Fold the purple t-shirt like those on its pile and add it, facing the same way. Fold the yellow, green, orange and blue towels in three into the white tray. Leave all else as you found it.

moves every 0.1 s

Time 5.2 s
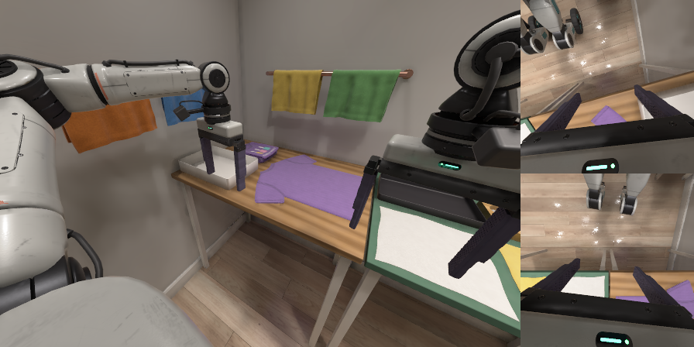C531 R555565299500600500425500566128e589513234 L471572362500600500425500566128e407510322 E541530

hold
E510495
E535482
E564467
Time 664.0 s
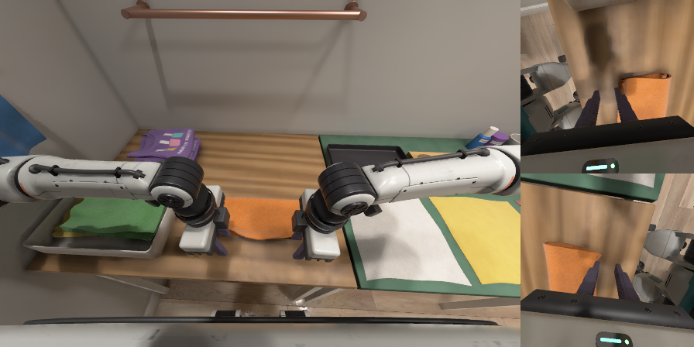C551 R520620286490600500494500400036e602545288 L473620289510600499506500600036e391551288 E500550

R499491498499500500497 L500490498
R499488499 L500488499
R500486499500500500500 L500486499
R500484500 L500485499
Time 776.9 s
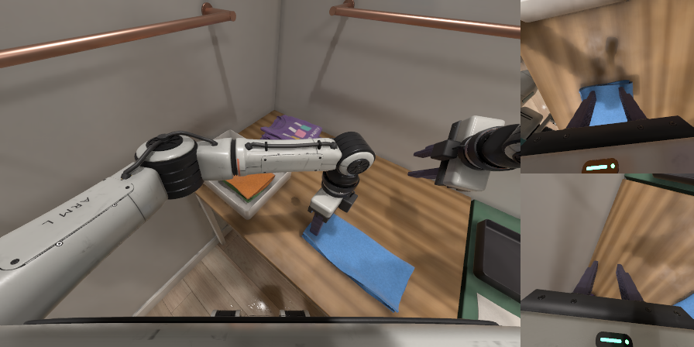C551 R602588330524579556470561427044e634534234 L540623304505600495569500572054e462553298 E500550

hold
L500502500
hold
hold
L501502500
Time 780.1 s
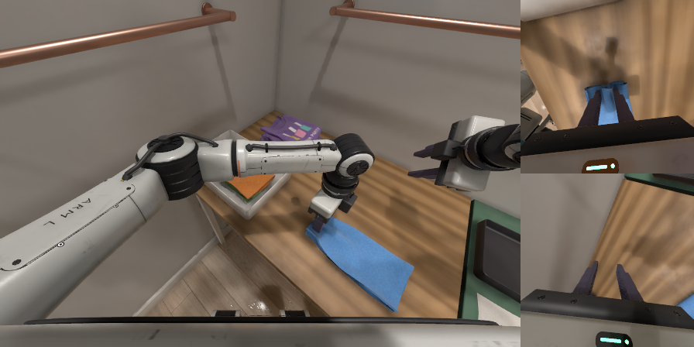C551 R602588330524579556470561427044e634534234 L540623304506600495569499572029e462553298 E500550

hold
hold
hold
L500503500499500500494
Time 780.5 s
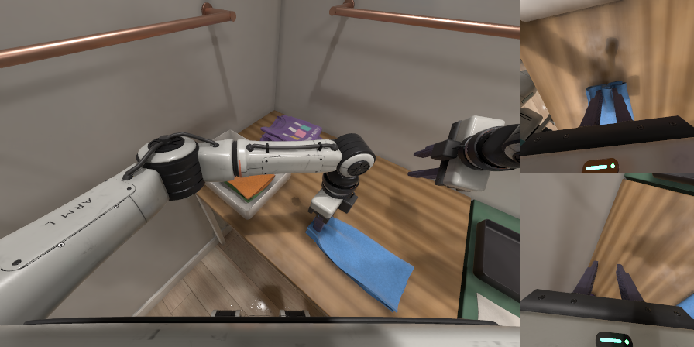C551 R602588330524579556470561427044e634534234 L540623304505600495569500572020e462553297 E500550

hold
L500503500500500500490
L500504500500500500490
L499504500500500500492
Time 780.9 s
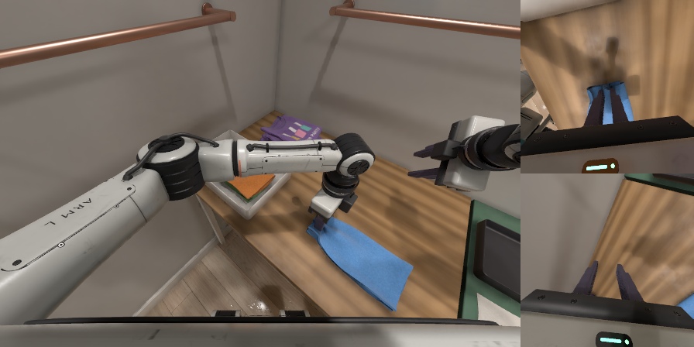C550 R602588330524579556470561427044e634534234 L541623304505600495569500572013e463553297 E500550

L499503500500500500492
L499504500500500500496
hold
L499504500500499501493
hold
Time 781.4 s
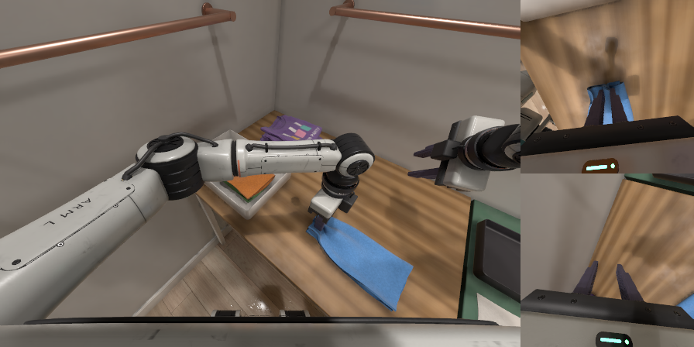C551 R602588330524579556470561427044e634534234 L540623304505600496569499572014e462553298 E500550

hold
hold
hold
hold
L500504500499500500494
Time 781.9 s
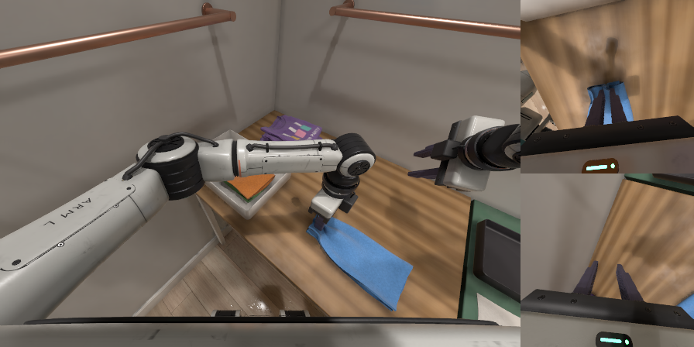C550 R602588330524579556470561427044e634534234 L540623304505600496569500572012e462553298 E500550

L500503500
hold
L499504500
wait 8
L498497501501500501500
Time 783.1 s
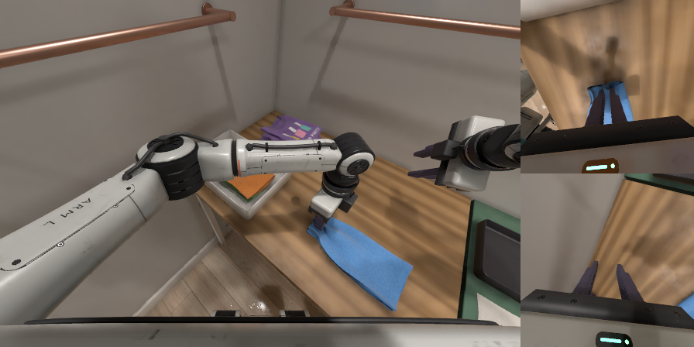C551 R602588330524579556470561427044e634534234 L540623304506600495569500572013e462553298 E500550

L497491502501500502500
L497488503501500502500
L497486502502500502500
L496486502502500502500
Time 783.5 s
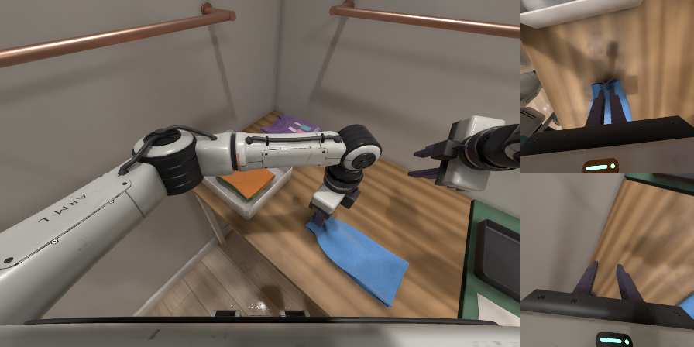C551 R602588330524579556470561427044e634534234 L539618304503600498569500572011e462550298 E500550

L495486504502500503500
L494486505501500503500
L494486505502500503500
L492487506502500503500
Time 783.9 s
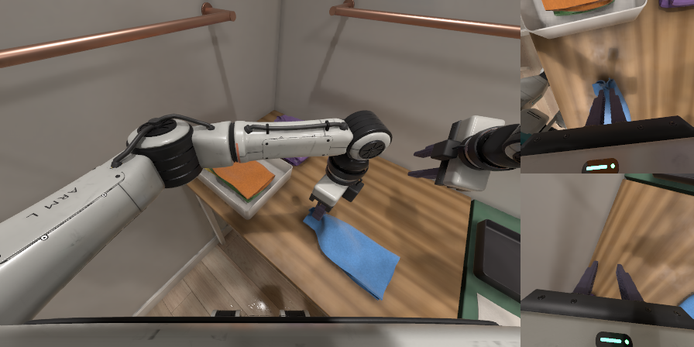C551 R602588330524579556470561427044e634534234 L537612306499600501569500572011e462546299 E500550

L491487507502500503500
L490487509502500503500
L489487509503500503500
L488487509503500503500
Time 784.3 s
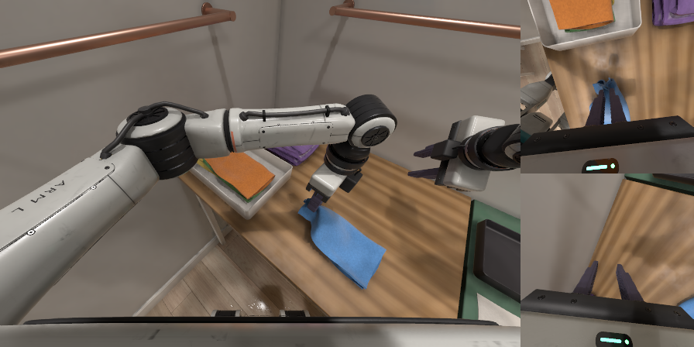C551 R602588330524579556470561427044e634534234 L532606310495600505569500572011e461542300 E500550

L488487509502500503500
L488486509502500503500
L489486509502500503500
L488486509502500503500
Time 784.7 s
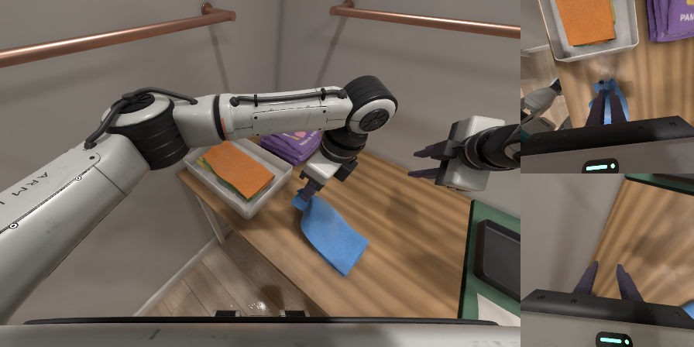C551 R602588330524579556470561427044e634534234 L528600314491599508569500572011e459538301 E500550

L488485509502500503500
L487485509502500503500e493485501
Re500500500 L487486509502500503500e492481501
L487486510502500502500e492480501
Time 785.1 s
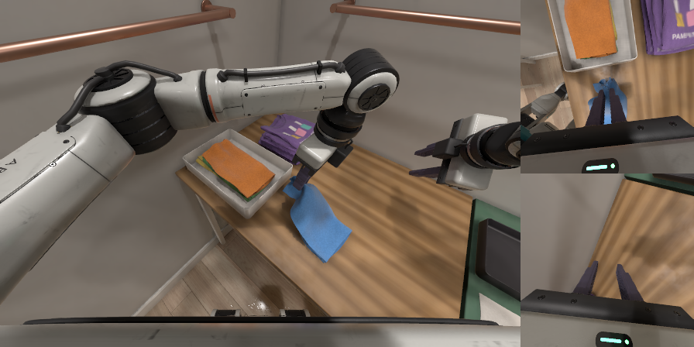C551 R602588330524579556470561426044e633534234 L521592318487598512569501572011e456531301 E500550

L487486510502500502500e493484501
L486487510502500503500e492489500
L486487510502500503500
L486488510502500503500
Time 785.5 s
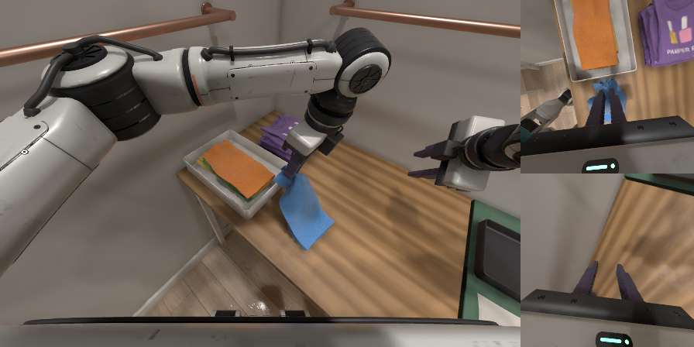C551 R602588330524579556470561426044e634534234 L515587323484598515569500572011e452526302 E500550

L486488511502500503500e492486499
L485488512503500503500e491481498
L485489511503500503500e491484498
L484489512502500503500e491491499
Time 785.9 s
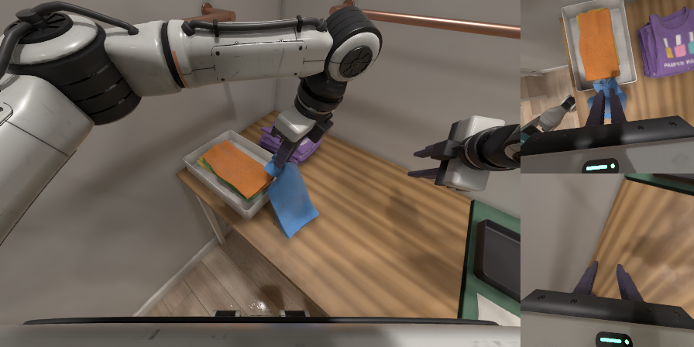C551 R602588330524579556470561427044e634534234 L509582328480596519569500572011e449519301 E500550

L484490512502500503500
L485491512502500503500
L484491512502500503500
L484492512502500502500e491489498
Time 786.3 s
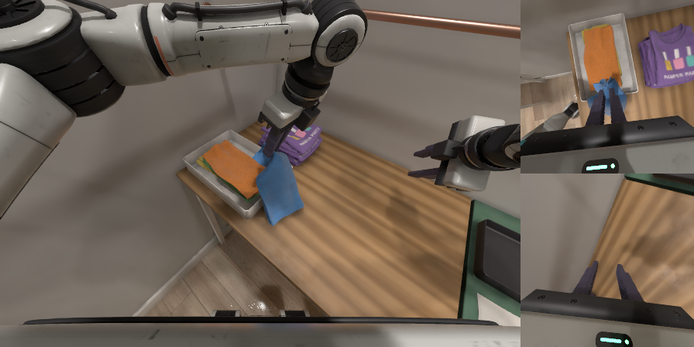C551 R602588330524579556470561427044e634534234 L502577333476595522569501572011e445517301 E500550

L484494512503500502500e491485497
L485495512503500503500e493488497
L485496512502500503500
L485497512502500502500
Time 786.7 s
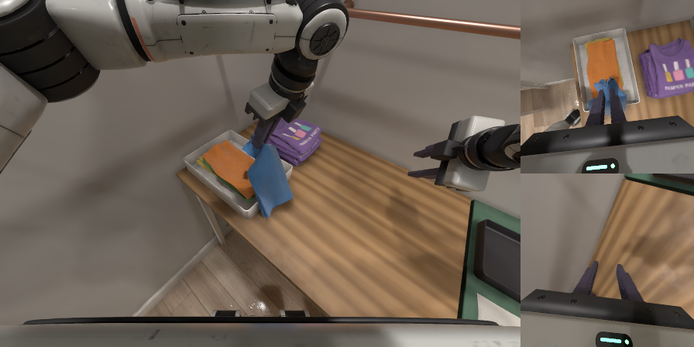C551 R602588330524579556470561427044e633534234 L495575339473593526569500572011e441512300 E500550

L484497512502500502500
L485497512502500503500
L485498512502500503500
L486499511502500502500
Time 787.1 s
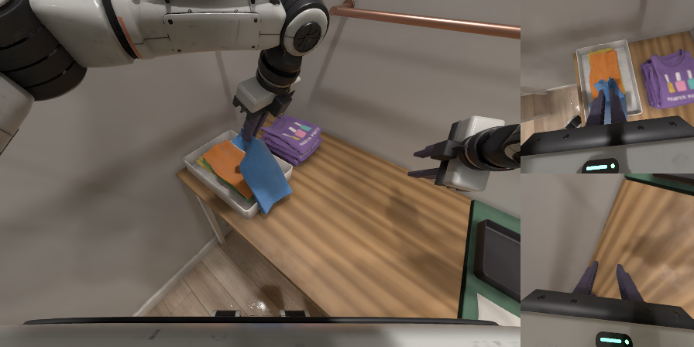C551 R602588330524579556470561427044e633534234 L488574344469591529569500572011e438512300 E500550

L486499510502500502500
L486499510502500502500
L487500510502500502500
L487500511502500502500
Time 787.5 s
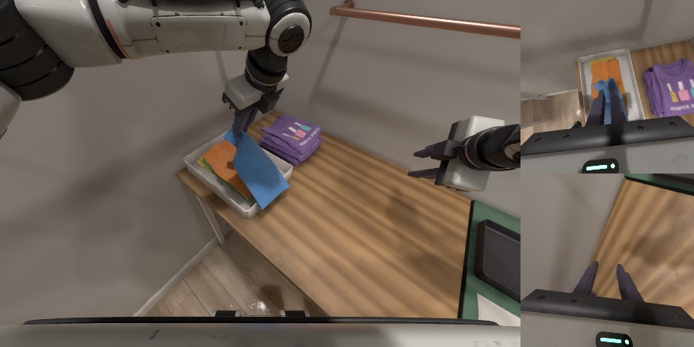C551 R602588330524579556470561427044e634534234 L482574349467589531569500572011e434512300 E500550

L487501510502500502500
L488501509501500502500
L488501509501500502500
L488501509502500502500
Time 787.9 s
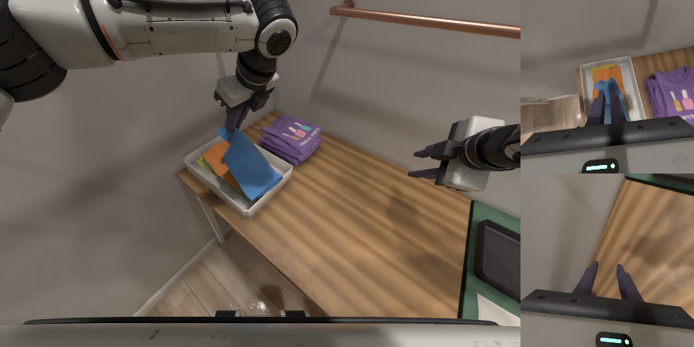C551 R602588330524579556470561427044e634534234 L476574353465587533569500572011e432513300 E500550

L490501508
L495501504501500501500
L498500501
hold
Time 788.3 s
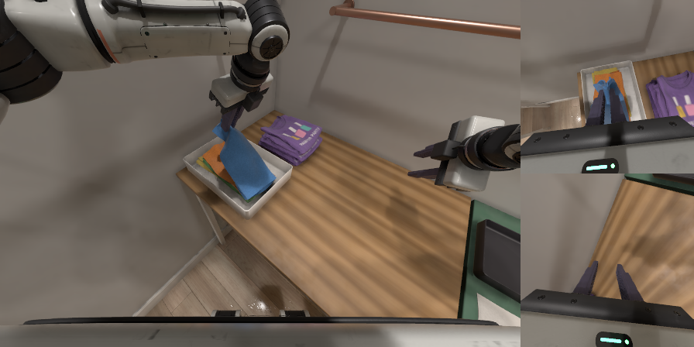C551 R602588330524579556470561427044e634534234 L474575355463586535569500572011e430513300 E500550

hold
hold
hold
L497501504500499501500
L494502507
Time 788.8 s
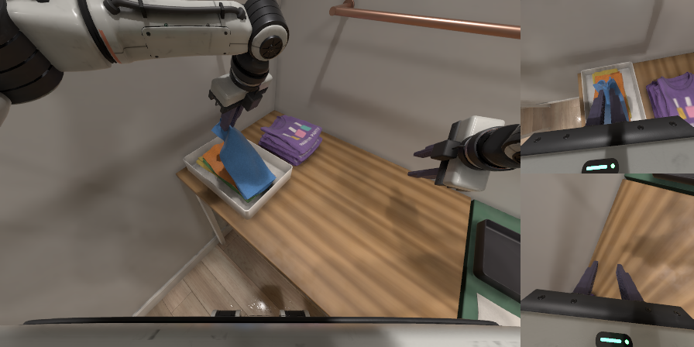C551 R602588330524579556470561427044e634534234 L473575357462586534568501573011e430513300 E500550

L493504507500498501500
L492504507500498502500e502500500
L493505506e501500500
L494507505501500501500e498501500
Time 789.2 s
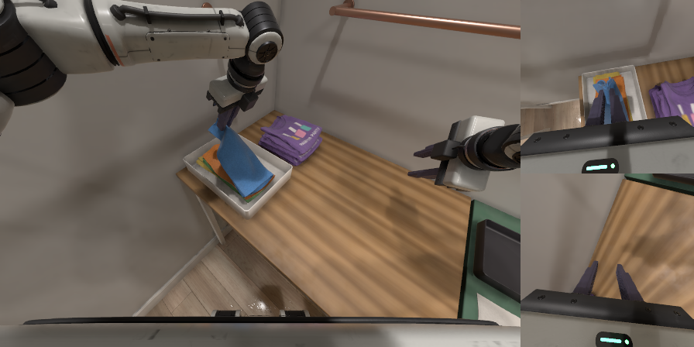C551 R602588330524579556470561427044e633534234 L469577360460585534567502574011e431514301 E500550

L494510505502500501500e498504501
L495511505501500502500
L494512505501500502500
L494513505
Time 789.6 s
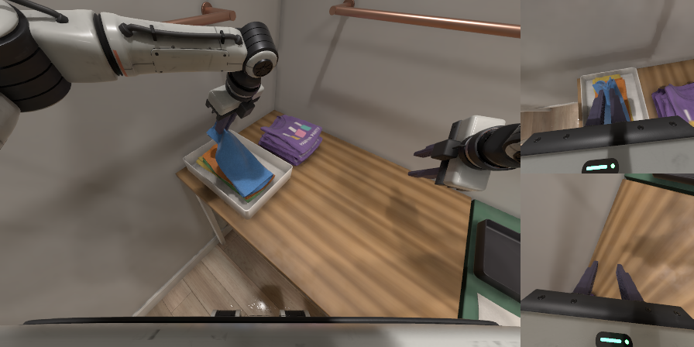C551 R602588330524579556470561427044e633534234 L467582362458584536567502574011e430516301 E500550

L494514505501500501500
L494513505502500502500
L495513504502499502500
L495514505502499502500
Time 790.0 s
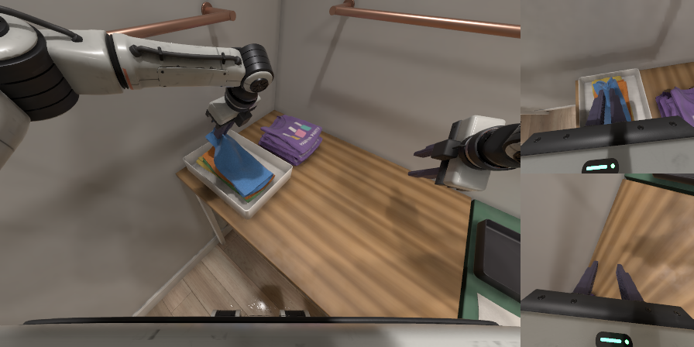C551 R602588330524579556470561427044e634534234 L464588364456582537567502575011e430519302 E500550

L495514505502500502500
L494513505502500502500
L494513504501500502500
L495513505501500502500
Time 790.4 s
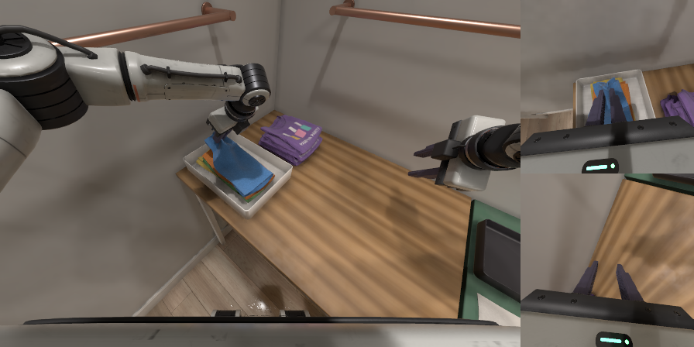C551 R602588330524579556470561427044e634534234 L462594366454580539567502574011e430523303 E500550

L495514504502500502500
L495513504
L496512504501500501500
L496513503501500501500
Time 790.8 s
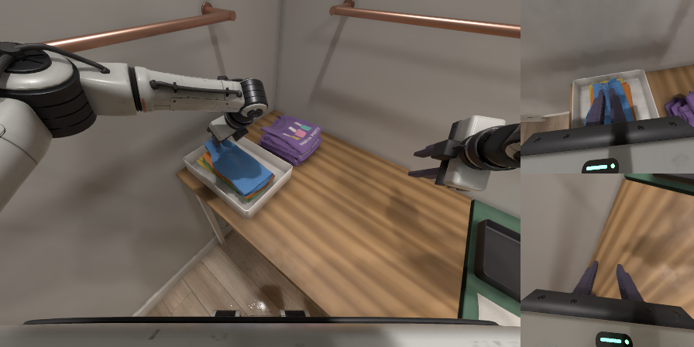C551 R602588330524579556470561427044e634534234 L460600368452578541567502574011e430526303 E500550

L497513503501500502500
L497512502501500502500
L498511502e502503500
L498511501
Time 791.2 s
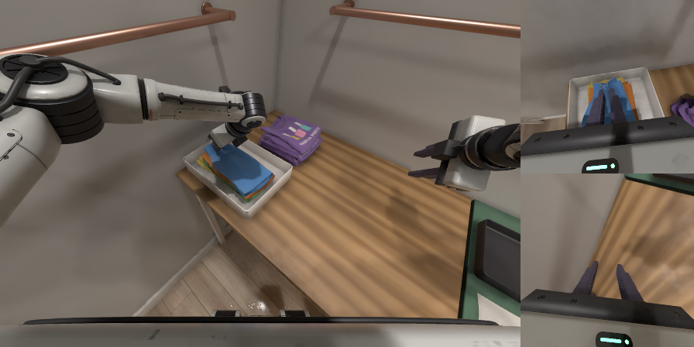C551 R602588330524579556470561427044e634534234 L459606369451576542567502574011e431529304 E500550

L499510501
L499510501
L499506500
hold
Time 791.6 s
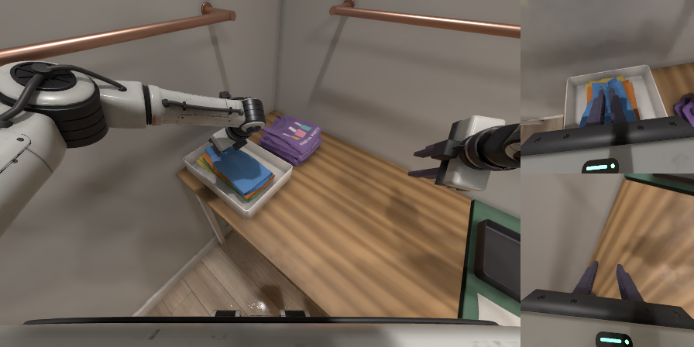C551 R602588330524579556470561427044e634534234 L459609369451576542567502574011e432531304 E500550

hold
L500501500
hold
L500503500
L500504500
L500505501
